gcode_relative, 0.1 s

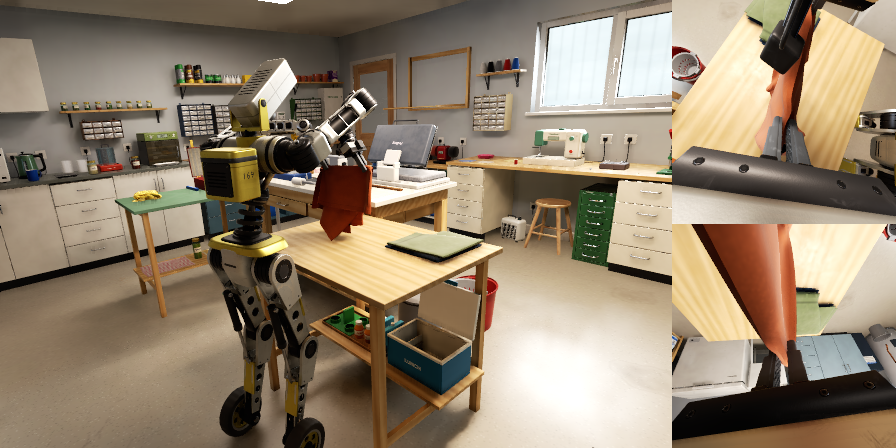R 468 -196 319, -1 -55 -83, 100 0 -1, 11. L 468 1 320, 0 -53 -85, -100 0 -1, 7. Base. Camera -924 -1046 549, 78 57 -27, 58 -82 -5

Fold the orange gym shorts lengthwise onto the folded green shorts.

T1 G91 G1 X0.1 Y1.8 Z-1.2 A1.0 B0.0 C0.0 S5.4
T2 G91 G1 X0.2 Y0.6 Z2.5 A1.0 B0.0 C0.1 S5.6
